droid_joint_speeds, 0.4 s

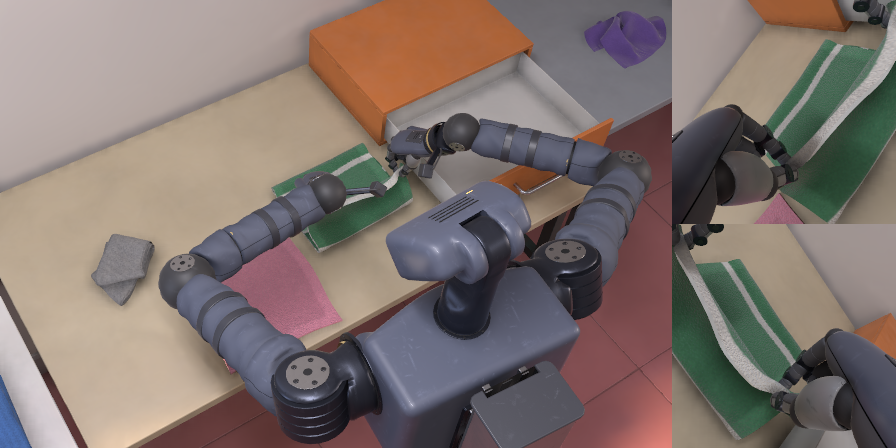R joints 64 60 -75 103 61 -50 17, 571 -254 110, 5 -5 -100, 87 49 2, 0, tips 15 48 124, 15 64 125, 7 45 63, -10 43 56, -22 42 51. L joints 74 16 -90 94 40 -70 67, 556 -54 108, 1 0 -100, -95 32 -1, 0, tips 18 -50 123, 17 -65 126, 6 -45 63, -10 -43 56, -22 -42 51. Torso joints 700. Base. Camera -436 512 1615, 51 -31 -80, -47 -88 4

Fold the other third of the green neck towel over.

[0.12, -0.54, -0.07, -0.91, 0.27, 0.12, -0.49, 1.00, 0.000, 0.000, 0.000, 0.000, 0.000, 0.000, 0.000, 0.000, 0.000, 0.000, 0.000, 0.000, 0.000, 0.000, 0.000, 0.01, -0.20, -0.01, -0.85, 0.24, 0.48, -0.49, 0.99, 0.000, 0.000, 0.000, 0.000, 0.000, 0.000, 0.000, 0.000, 0.000, 0.000, 0.000, 0.000, 0.000, 0.000, 0.000, -0.001, 0.000, 0.000, 0.000]
